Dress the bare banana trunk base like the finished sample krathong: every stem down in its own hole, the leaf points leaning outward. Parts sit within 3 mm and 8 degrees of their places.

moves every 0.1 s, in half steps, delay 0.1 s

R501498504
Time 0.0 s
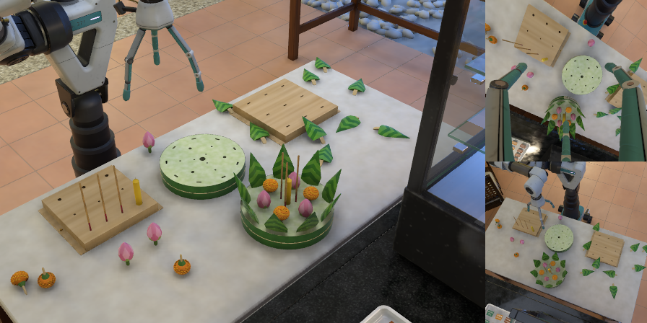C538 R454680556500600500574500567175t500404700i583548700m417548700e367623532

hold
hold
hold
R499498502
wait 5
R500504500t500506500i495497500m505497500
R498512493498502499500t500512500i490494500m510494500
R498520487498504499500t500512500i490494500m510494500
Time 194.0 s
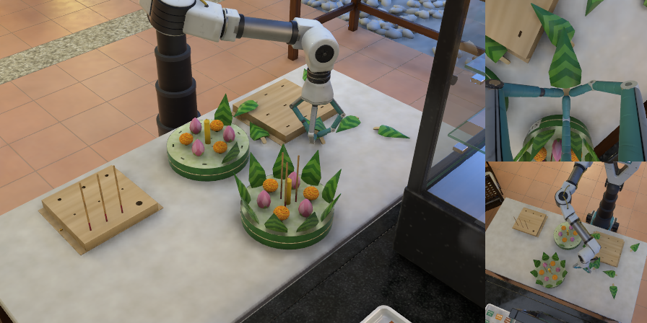C538 R548741587501600499574498432007t500488667i511506668m495503667e455648592

R439386557502458501500
R431398554501450502500e438442464
R418420544501442502500
R407444530501434502500
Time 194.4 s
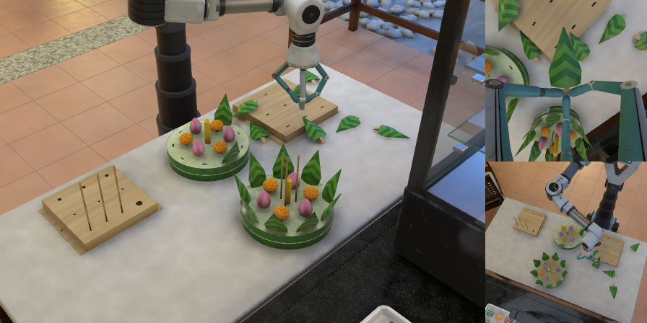C538 R537722596502600499589498454006t500489667i511506668m495503667e443639585

R397476508502430501500
R395500489502432501500
R395520468502436501500
R398530452501442502500
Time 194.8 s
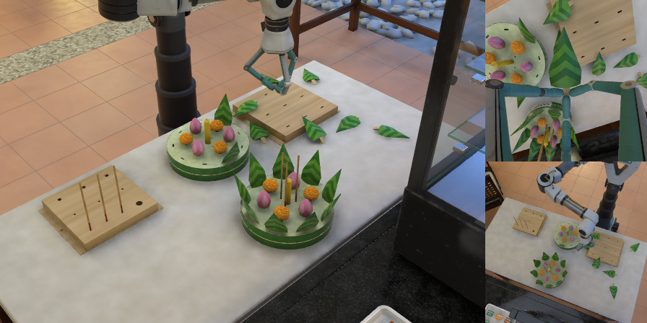C538 R519718597502600500600498493006t500489667i511506668m495503667e425638579

R410532445499452502500e411504490
R430528449499464502500
R457518468
Rt500502499i498498498m501498499
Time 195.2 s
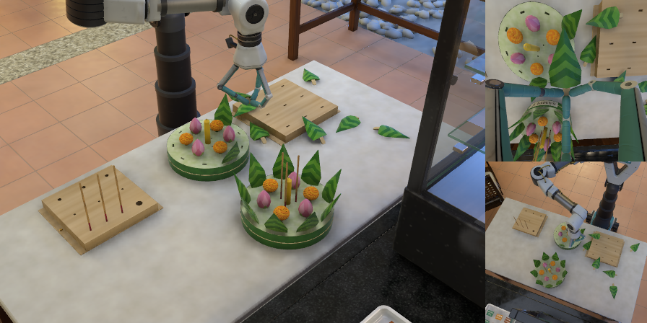C538 R504724587502600501598498520006t500489667i511506668m495503667e412638578

R496500499500498500500
hold
hold
hold
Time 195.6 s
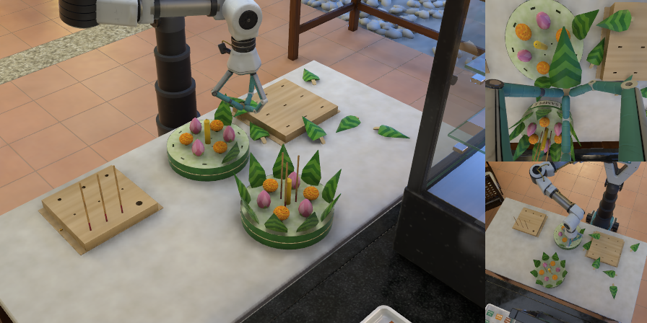C538 R503724586502600501597498522007t500489667i511507667m495502667e411639578

B497505500
B491514500
B484525500
B477535500
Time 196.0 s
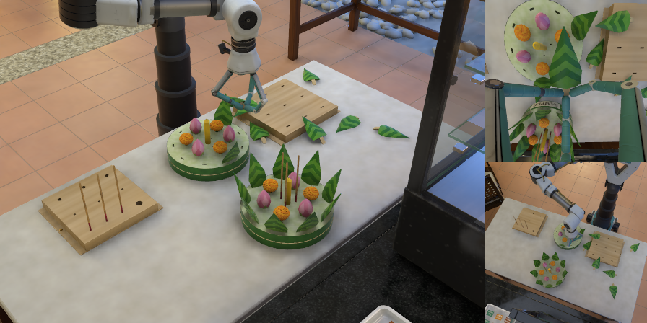C538 R503725589502600502598498522007t500489667i511507667m495502667e413639584

B472544500
B468550500
Ri497497499m502500500 B465554500
B463555500
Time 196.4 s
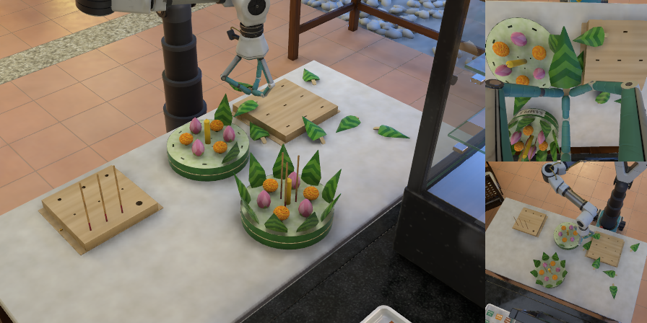C538 R510724612502600501597498522007t500489667i511507667m495502667e421638607

B464555499
B465553499
B468550500
B471544500
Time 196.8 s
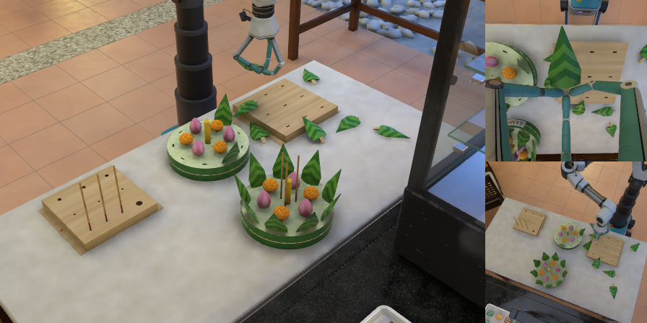C538 R517724639502600501598498522007t500489667i511506668m495503668e427639633

B476536500
B482527500
B490517500
hold
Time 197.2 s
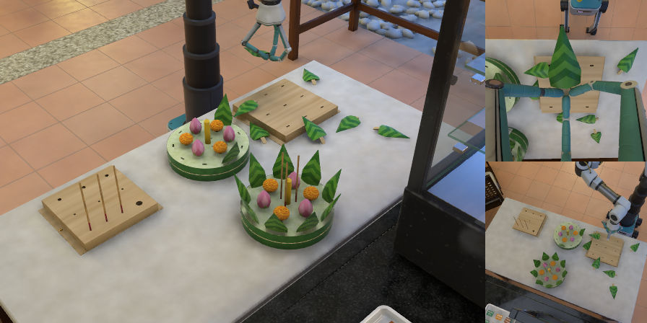C538 R522724655502600501598498522007t500489667i511506668m495503668e430639647

hold
hold
hold
hold
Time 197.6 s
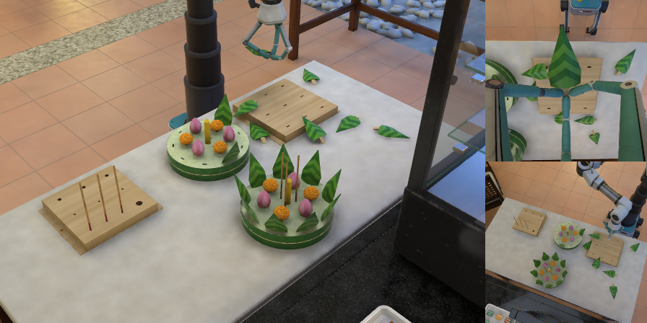C538 R522725655502600501598498522007t500489667i511506668m495503668e429639647

hold
R504502507 B500500500
R504524507
R506554508
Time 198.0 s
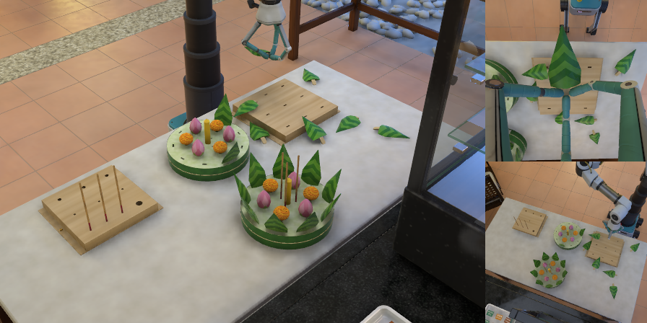C538 R522725655502600501598498522007t500489667i511506668m495503668e430639647

R510592509
R513616512
R511630512e526562512
R505624510
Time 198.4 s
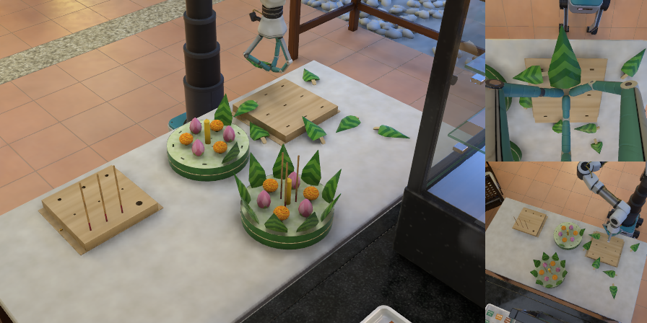C538 R523741656501600501598499522007t500489667i511506668m495503668e434649648

R503602505i496497497m502499498
R501576504
R499542502
R499518504500500500500i497497498m501499499
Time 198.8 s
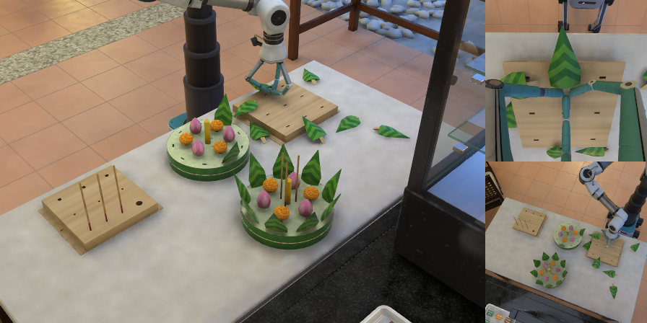C538 R524759657501600501598498522007t500489667i511506668m495503667e437656650

hold
hold
hold
hold
hold
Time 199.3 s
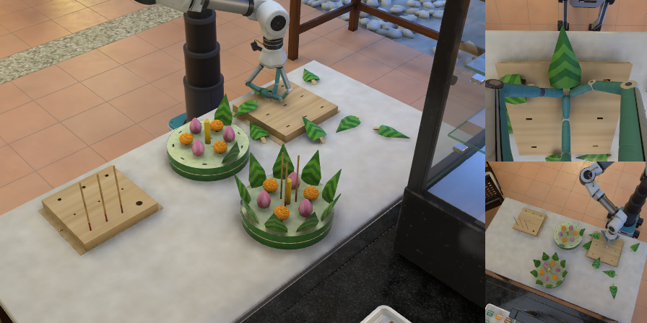C538 R524760657501600502598499522007t500489667i511506668m495503667e437656650

R502496501
hold
hold
R501498502
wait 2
Rt500501500i498499499m501500500
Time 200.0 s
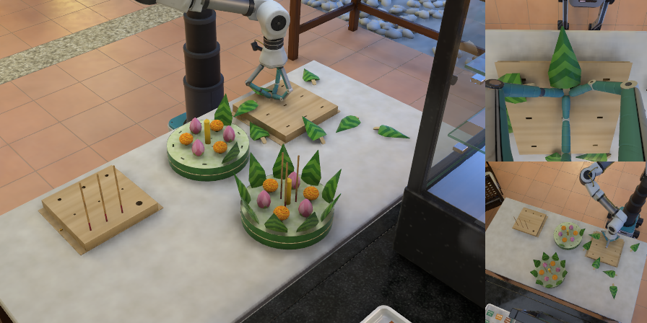C538 R524760657501600501598498522007t500489667i511506668m495503667e437656651

Rt500499500i499500500m501500500
Ri501500500m499500500
Rt500498500i502501500m498501500
Rt500498500i503501500m497501500
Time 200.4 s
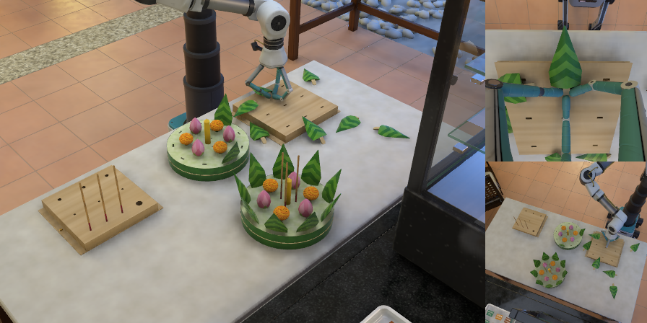C538 R524760657501600501598498522009t500487667i512507668m494503667e437656651

Rt500497500i503501500m497502500
Rt500496500i503502500m492505500
Rt500498500i501501500
Rt500499500
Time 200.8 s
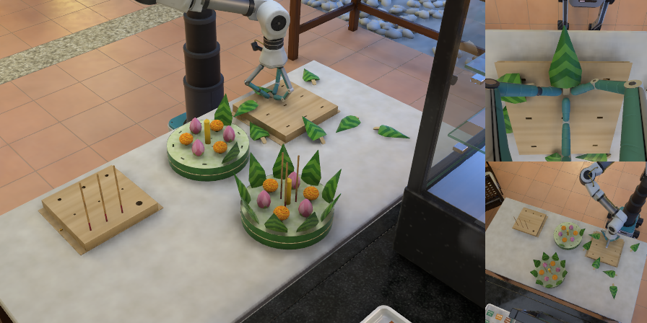C538 R524760657501600501598499522020t500483667i515509668m487508667e437656651

Ri500500499
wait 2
R507472496t500495500i505503500m495503500
R511446493496500499500t500491500i508504500m492505500
R496420505485498489500
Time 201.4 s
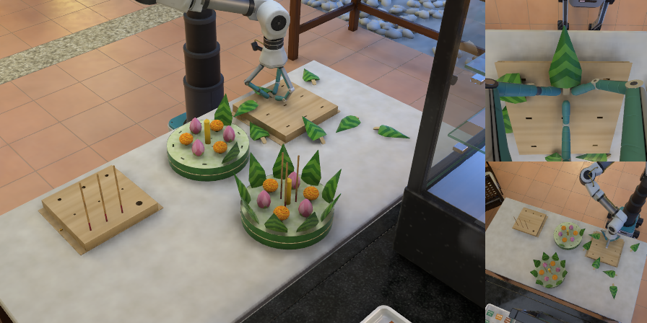C538 R525758656501600501598498522028t500479667i518511667m482510668e437655650

R472416531471498479500
R450424554456496468500
R445442565447496461500e396512504
R480470544443496455500e433540513
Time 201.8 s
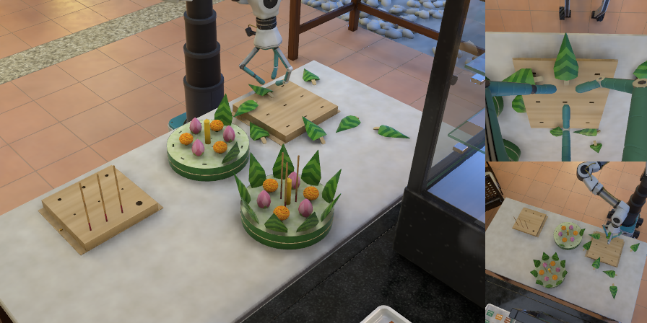C538 R521744660515597483596490525040t500474667i523513667m477513668e422652649

R522494517443496455500
R538530514441496455500
R524558530442496457500
R474566559452496465500e485604543
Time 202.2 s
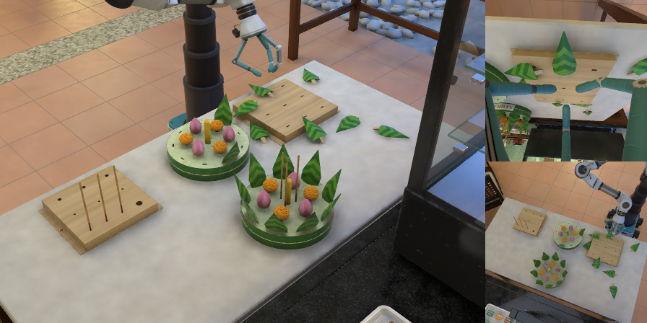C538 R524744661539579453591475533040t500474667i523513667m477513668e420666653

R430558577466496475500e462582543
R403552579476498482500e444562539
R400548566481498486500e443550537
R435540535486500490500e463532524
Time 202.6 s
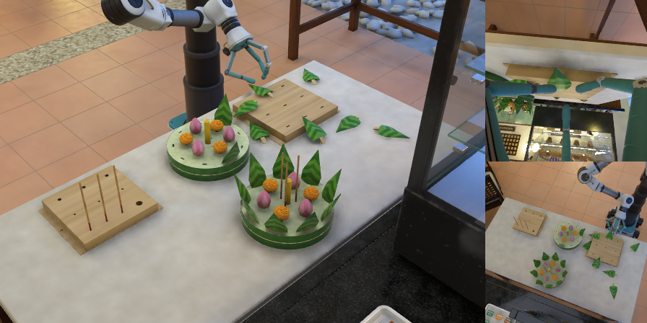C538 R514753672550561439586469540040t500474667i523513667m477513668e414679660

R476530503490500493500
R504516489
R509508492
hold
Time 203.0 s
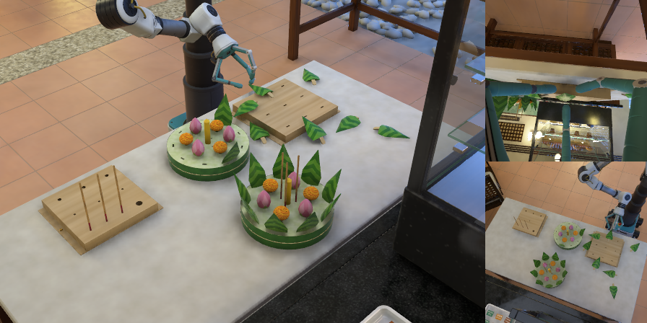C538 R509758673553555436585467542040t500474667i523513667m477513668e412682662

hold
hold
R511498491500498500500
R522500477499498502500
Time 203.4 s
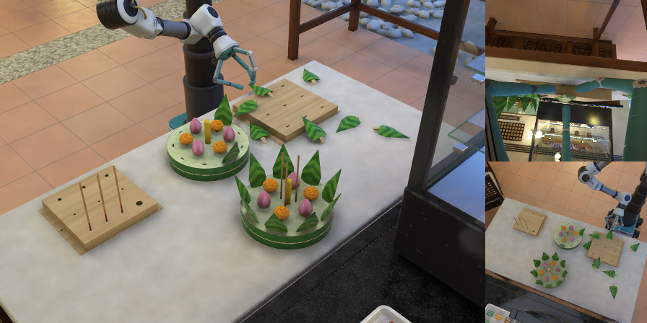C538 R509758673553556436585467542040t500474667i523513667m477513668e412682662

R529500465499498502500
R534502464
R530502469e510484488
R524500476
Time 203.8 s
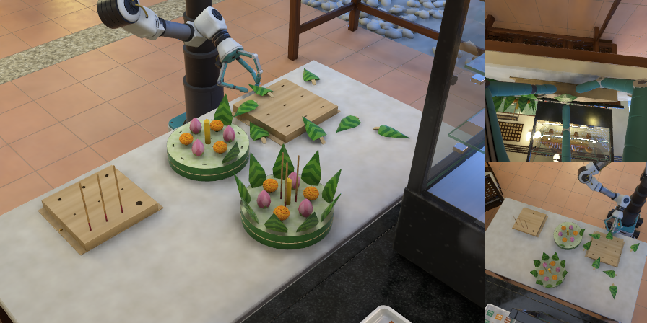C538 R514758667553556437584468543040t500474667i523513667m477513668e414680661

R515498486
hold
R502498501
hold
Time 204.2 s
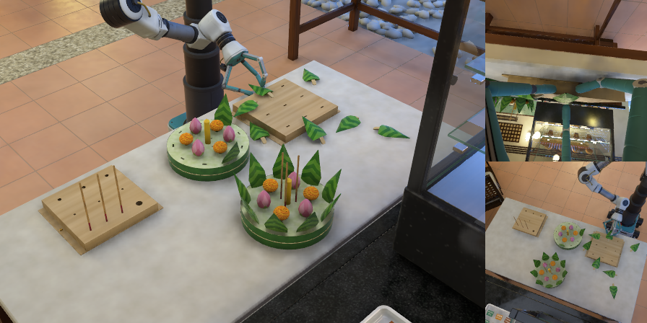C538 R516759664553556437584468543040t500474667i523513667m477513668e415679660

hold
hold
Rt500503500i498499500m502498500
Rt500508500i493496500m507496500
Rt500512500i490494500m510494500
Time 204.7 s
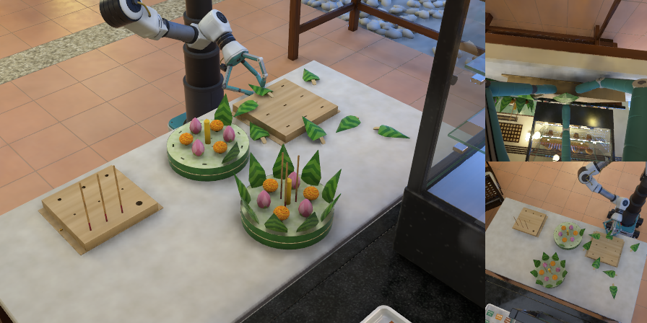C538 R516759664553556437584468543033t500478667i520511667m480512668e415679660

Rt500511500i490494500m511494500
Rt500500499i500500499m502499498
Rt500499497i499500497m504498496
Rt500501497i498500497m505497496
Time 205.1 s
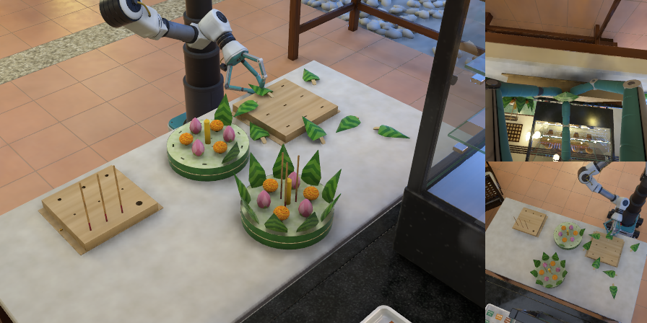C538 R517758664554556437584468543022t500483666i515508666m483509667e415679660

R501492504t500503499i497499499m505497499
R499486504
R499478502
R499476502
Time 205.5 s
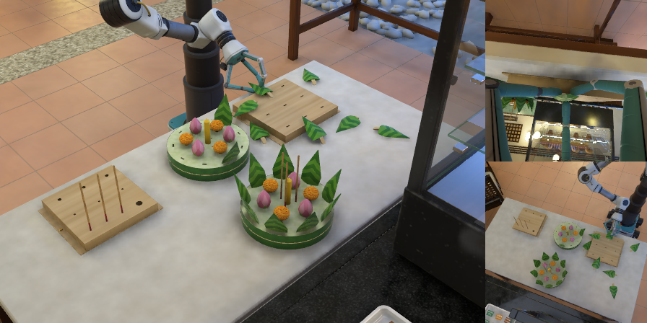C538 R516757665553556437584468543019t500485666i514507666m485509667e415678660

R501476502m503498499
R501476502t500502499i497499499
R501476502t500502500
R499476502t500502500m502498500
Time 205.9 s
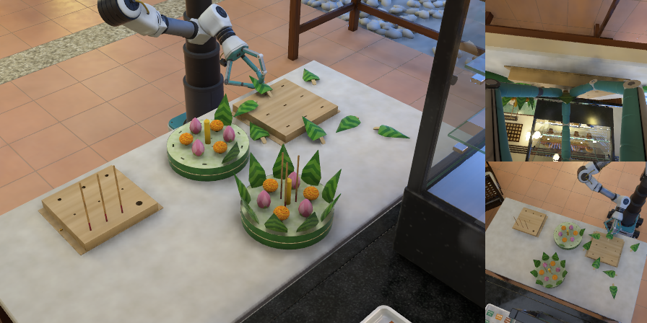C538 R517753664553556437584468543015t500487666i512507666m487507666e414677659

R499476502i499499500m503498500
R501476502t500502500i498499500m504498499
R501470502e492482491
R501460498500498500500t500502499i497499499e489472488
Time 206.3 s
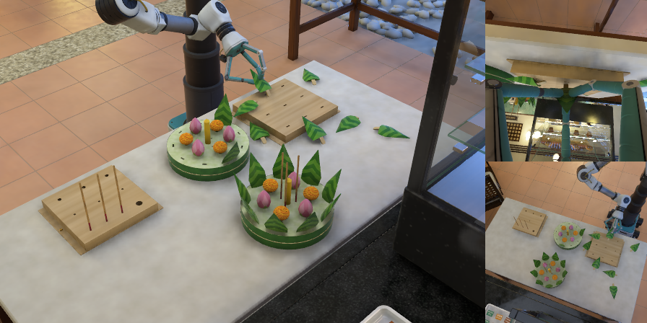C538 R517749664553556437584468543012t500488666i511506666m488506667e413675658

R503442476501496504500t500502499m504498498
R508428446502494507500
R518422413503490509500
R523424390505488512500t500501500e449402476
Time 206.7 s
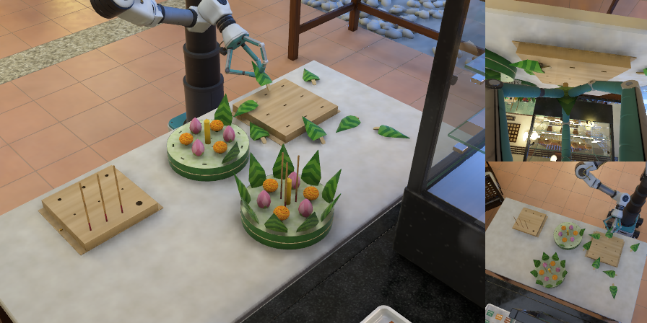C538 R518739657554558439584470546011t500489666i511505666m488506667e409666655

R517430376507488512500e447400482
R504434371507486512500e440404492
R469434384506484514500
R432432402507480517500
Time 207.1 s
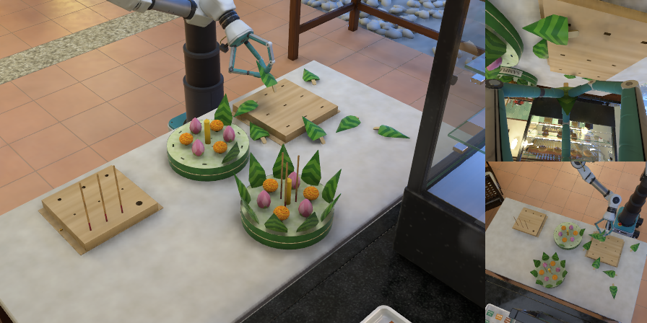C538 R519728635553565446582476551011t500489666i511505666m488506667e399649652

R399434425509478519500i497500499
R383440445510474522500
R376450468512470522500
R372458486512466522500i496500499m505497498
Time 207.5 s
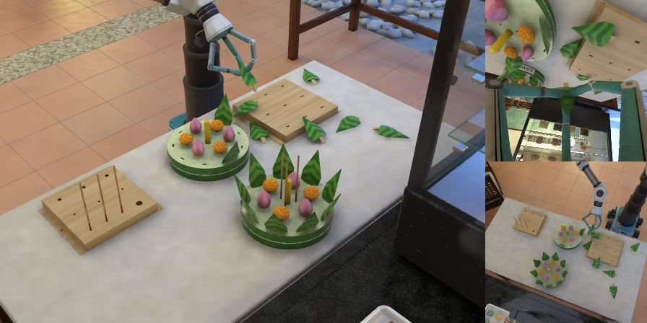C538 R500718624552574458576482562011t500489666i511505666m488506667e376637661

R378470490514464523500t500502499m505497497
R384484481513462525500i495499498m506497496
R399498455516460524500
R407512428516458524500
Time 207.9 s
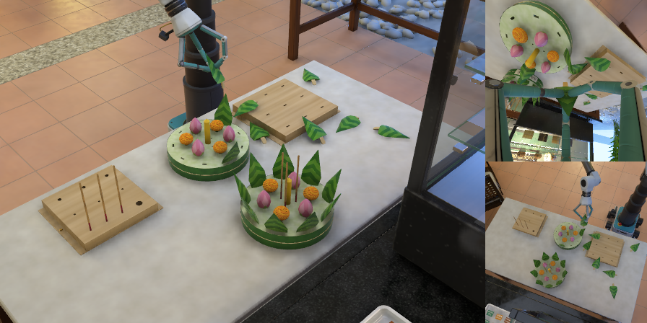C538 R479716620548584475563486576011t500489666i510505666m488506667e361633672

R413522409517458520500
R417530403516460517500
R418542404516462515500i495500498
R419552408514464515500
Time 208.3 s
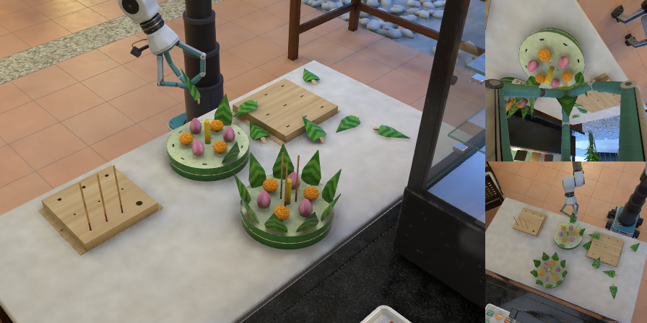C538 R463722604543590495545484588010t500489666i510505666m488506667e366632668

R424562412513466512500
R432570423510472509500
R451572447506480506500e580502449
R471566472
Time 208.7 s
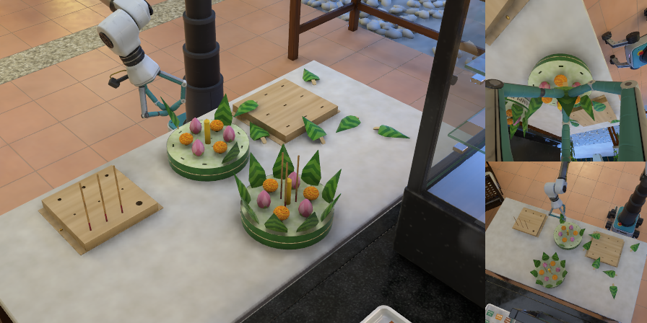C538 R451734591538592509529479593010t500489666i510505666m488506667e379633659

R488540490t500500501i497501499m505498497
R496518501
R499502504499500502500
hold
